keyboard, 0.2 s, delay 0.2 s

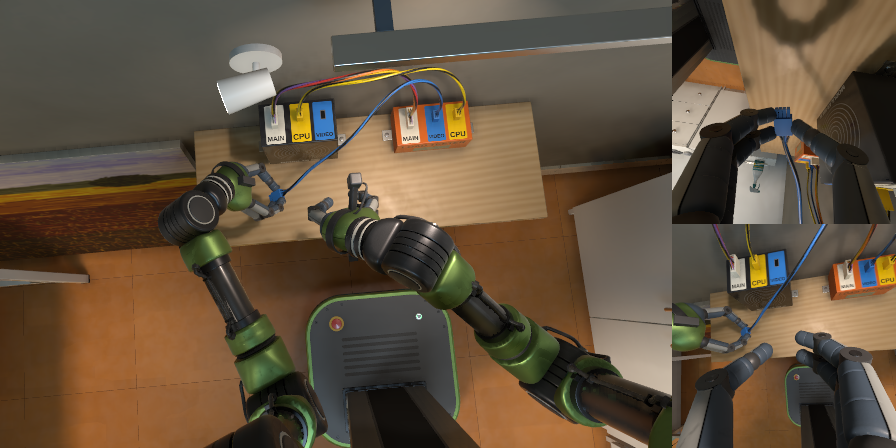R 9 854 148, -12 87 48, 99 9 9, 25, tips 0 -21 145, 12 21 147, -12 21 147. L -122 1011 192, 55 83 2, -12 6 99, 13, tips 0 15 144, 12 -16 146, -12 -14 146. Base. Camera 1952, 0 99 13, 100 0 0

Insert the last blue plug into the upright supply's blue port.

R> a1 w3 j1 L> d21 r11 w3 i3 e3 l7 x13 thumb 0 -1 -1 index 0 1 -1 middle 0 1 -1
